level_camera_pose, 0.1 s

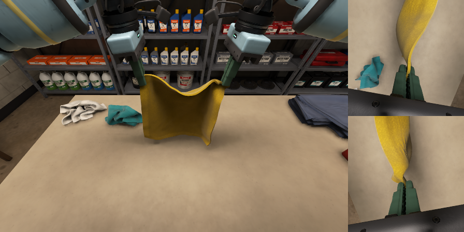R 145 199 332, -13 99 0, 0 0 100, 3. L -87 197 331, 13 99 0, 0 0 -100, 3. Base. Head 0 46. Camera 1337, 0 72 70, 100 0 0
R536550333487599500500500600003 L478549333513599500500500400003 B500500500 E500500

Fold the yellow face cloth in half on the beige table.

R539549327488599500500500600000 L479549327513599500499500400005
